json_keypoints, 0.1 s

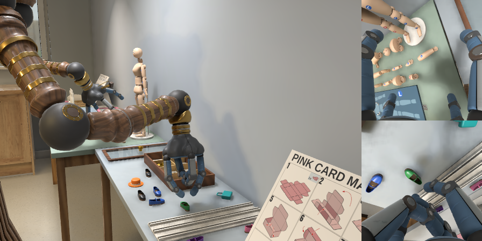R 604 -366 64, 1 -30 -96, 10 -95 29, 0, tips 0 34 114, 19 0 180, -1 -8 139, -19 0 179. L 447 467 180, 52 35 -78, 45 -89 -10, 195, tips 0 110 179, 110 0 179, 0 -110 179, -110 0 179. Base. Camera 279 -1301 500, 30 93 -21, 95 -31 0
{"right": {"points": [602.6, -330.9, 178.2, 602.8, -356.8, 60.6, 604.8, -375.8, 66.5], "thumb": [0.0, 34.3, 114.4], "index": [19.2, -0.1, 179.6], "middle": [-0.6, -8.1, 139.1], "ring": [-19.0, -0.3, 179.1]}, "left": {"points": [385.2, 424.4, 273.9, 495.9, 371.0, 169.5, 398.8, 562.1, 191.1], "thumb": [0.0, 109.7, 178.8], "index": [109.8, 0.0, 178.8], "middle": [0.0, -109.8, 178.8], "ring": [-109.8, 0.0, 178.8]}, "base": [0.0, 0.0, 0.000]}

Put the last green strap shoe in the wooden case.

{"right": {"points": [602.6, -330.9, 178.1, 602.8, -356.7, 60.5, 604.8, -375.7, 66.4], "thumb": [0.0, 34.1, 121.2], "index": [20.4, -0.2, 179.1], "middle": [-0.3, -15.9, 127.7], "ring": [-19.5, -0.3, 179.8]}, "left": {"points": [385.2, 424.4, 273.8, 495.8, 371.1, 169.4, 398.7, 562.2, 191.1]}, "base": [0.1, 0.0, 0.000]}
